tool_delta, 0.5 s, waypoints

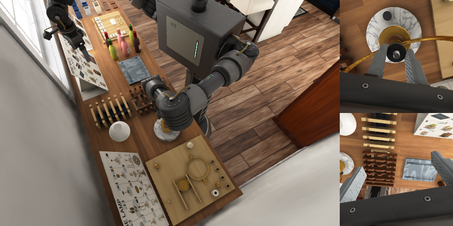R -426 614 675, 0 100 0, -72 0 69, 110. L -15 897 480, 20 98 -1, -5 0 -100, 30. Base. Camera 1079, 0 87 49, 100 0 0

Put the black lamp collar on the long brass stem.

R500500500 L499499504499500500470
